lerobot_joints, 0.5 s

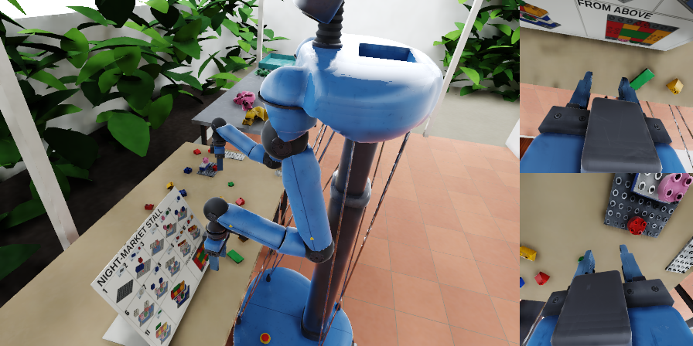R joints 18 14 95 0 -108 -42, 495 -349 77, 1 -1 -100, 41 -91 1, 48. L joints 4 -27 136 0 -109 -4, 261 230 87, 0 0 -100, 0 -100 0, 50. Torso joints 656. Base. Camera -28 857 898, 21 -81 -55, -96 -28 5
{"right_j1.pos": 17.7, "right_j2.pos": 13.5, "right_j3.pos": 94.8, "right_j4.pos": -0.2, "right_j5.pos": -107.8, "right_j6.pos": -42.1, "right_grip.pos": 51, "left_j1.pos": 4.3, "left_j2.pos": -26.9, "left_j3.pos": 136.2, "left_j4.pos": -0.2, "left_j5.pos": -109.4, "left_j6.pos": -4.4, "left_grip.pos": 53, "t1.pos": 656.0, "forward.pos": 0.0, "left.pos": 0.0, "turn_left.pos": 0.0}

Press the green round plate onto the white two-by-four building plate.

{"right_j1.pos": 14.9, "right_j2.pos": 0.1, "right_j3.pos": 107.7, "right_j4.pos": 0.3, "right_j5.pos": -107.4, "right_j6.pos": -55.4, "right_grip.pos": 51, "left_j1.pos": 4.3, "left_j2.pos": -26.8, "left_j3.pos": 136.2, "left_j4.pos": -0.2, "left_j5.pos": -109.4, "left_j6.pos": -4.4, "left_grip.pos": 53, "t1.pos": 656.0, "forward.pos": 0.0, "left.pos": 0.0, "turn_left.pos": 0.0}
